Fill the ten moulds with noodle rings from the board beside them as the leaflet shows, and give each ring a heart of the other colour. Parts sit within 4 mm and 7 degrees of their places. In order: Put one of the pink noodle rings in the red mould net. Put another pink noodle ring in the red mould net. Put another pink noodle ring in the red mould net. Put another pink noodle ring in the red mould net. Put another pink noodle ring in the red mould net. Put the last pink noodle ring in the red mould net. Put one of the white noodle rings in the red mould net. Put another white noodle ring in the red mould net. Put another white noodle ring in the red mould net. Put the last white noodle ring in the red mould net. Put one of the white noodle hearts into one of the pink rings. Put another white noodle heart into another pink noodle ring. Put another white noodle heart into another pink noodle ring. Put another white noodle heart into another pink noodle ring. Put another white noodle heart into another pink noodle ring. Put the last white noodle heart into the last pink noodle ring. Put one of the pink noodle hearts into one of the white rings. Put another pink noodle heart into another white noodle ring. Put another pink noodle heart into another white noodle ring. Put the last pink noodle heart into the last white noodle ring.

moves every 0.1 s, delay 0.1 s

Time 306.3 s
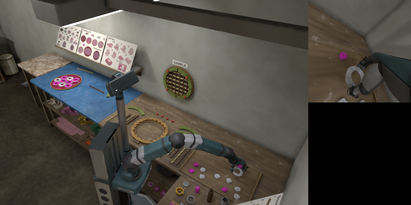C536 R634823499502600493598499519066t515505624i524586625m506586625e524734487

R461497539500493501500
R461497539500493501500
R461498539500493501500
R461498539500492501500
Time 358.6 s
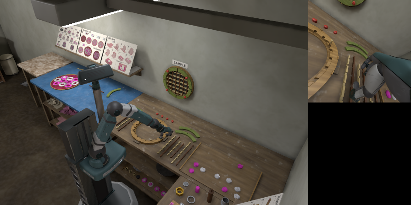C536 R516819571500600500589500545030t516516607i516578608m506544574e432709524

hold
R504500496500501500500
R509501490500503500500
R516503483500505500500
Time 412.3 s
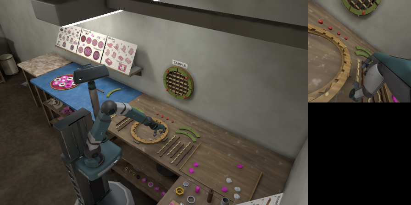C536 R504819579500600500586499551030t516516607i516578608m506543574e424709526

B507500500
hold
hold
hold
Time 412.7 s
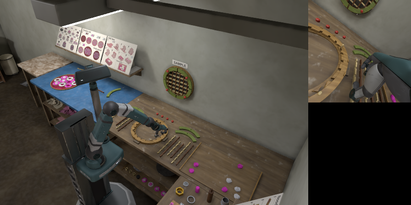C536 R506819578500600500586499551030t516516607i516578608m506543574e425709525

hold
B501500500
B508500500
B522500500
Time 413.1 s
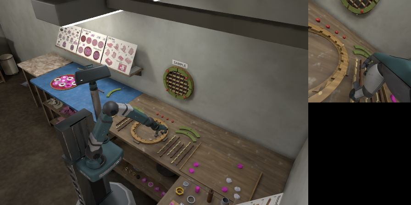C536 R506819577501600500586499551030t516516607i516578608m506543574e426709524

B537500500
B549500499
B556500499
B557500500
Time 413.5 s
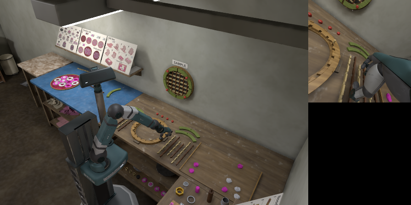C536 R523819564501600500586499551030t516516607i516578608m506543574e441709512

B553500500
B545500499
B533500499
B517500500
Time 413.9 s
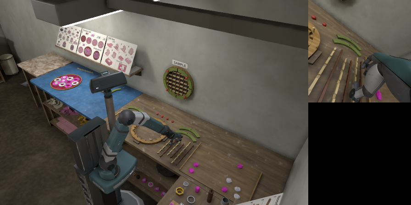C536 R538819552500600500586500551030t516516607i516578608m506543574e457709500

hold
hold
hold
hold
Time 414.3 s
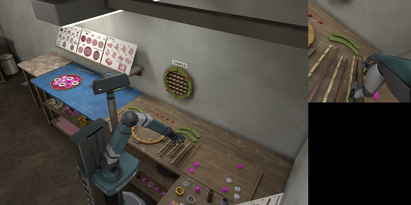C536 R539819552501600500586499551030t516516607i516578608m506543574e458709499

hold
R500500500
R504500496500501500500
R509501492500502500500
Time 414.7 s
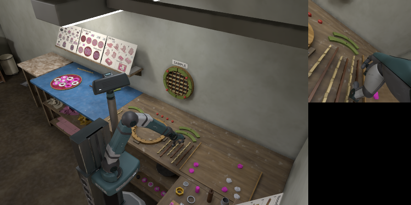C536 R540819551501600500586499550030t516516607i516578608m506543574e458710499

R516502486500504500500
R522503480500506501500
R530504473500508501500
R536504468500509500500
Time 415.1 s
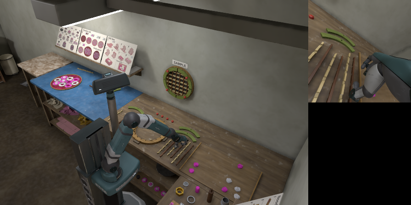C536 R549820543499600500591500542030t516516607i516578608m506543574e463712498

R539504465500509499500
R539504463500508499500
R539505463500508499500
R540505463500508500500
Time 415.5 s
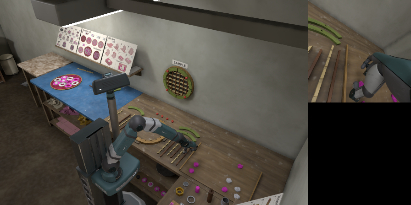C536 R566822529500600500595500530030t516516607i516578608m506543574e472717495

R540505463500508500500
R540504463500508499500
R540504463500507499500
R539504463500507499500
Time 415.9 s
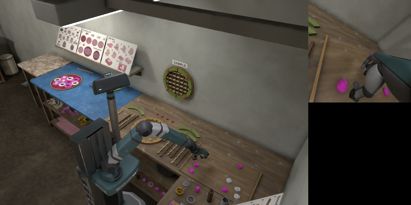C536 R584824514500600500598500519030t516516607i516578608m506543574e483725491

R539505463500507499500
R539505463500506499500
R539505464500506500500
R539506464500506500500
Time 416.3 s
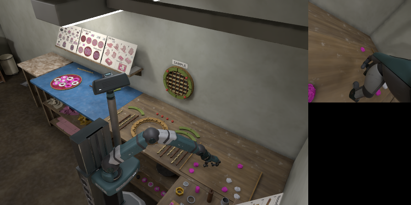C536 R599826501499600500599501510030t516516607i516578608m506543574e493736486

R538507466500505499500
R535507468500505499500
R528508474500504499500
R522509479500503499500
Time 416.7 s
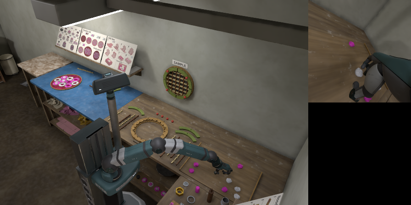C536 R616830486499600500600501501030t516516607i516578608m506543574e502753481

R514508487
R508507492
R503504496500500499500
hold
